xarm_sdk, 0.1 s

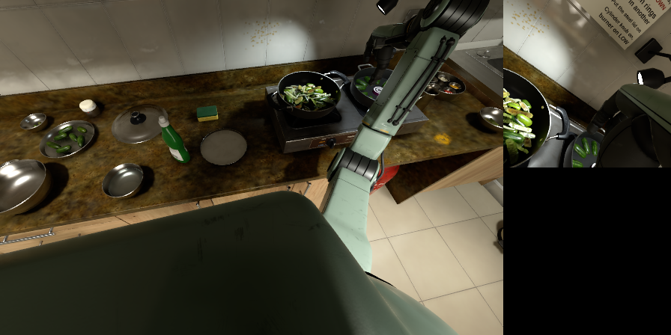R 551 551 1169, 15 14 -98, 25 95 18, 48, tips 20 10 149, 19 102 150, 8 53 89, -13 48 79. Base. Head 76 58. Camera 47 67 1526, 13 51 -85, 97 -24 0
arm.set_servo_cartesian([550.8, 551.5, 1168.7, 169.7, 6.1, 164.4])
arm.set_gripper_position(356)
arm.move_thumb(19.6, 10.0, 148.9)
arm.move_index(19.3, 102.0, 149.8)
arm.move_middle(8.3, 52.7, 88.9)
arm.move_ring(-13.4, 48.3, 79.4)
base.move(0.0, 0.0, 0.0)
head.move(76.1, 58.0)

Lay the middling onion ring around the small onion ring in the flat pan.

arm.set_servo_cartesian([550.5, 551.6, 1168.8, 169.7, 6.1, 164.4])
arm.move_thumb(19.5, 10.0, 148.9)
arm.move_index(19.4, 101.4, 149.8)
arm.move_middle(8.3, 52.7, 89.0)
arm.move_ring(-13.3, 48.4, 79.3)
base.move(-47.7, 0.1, -0.2)
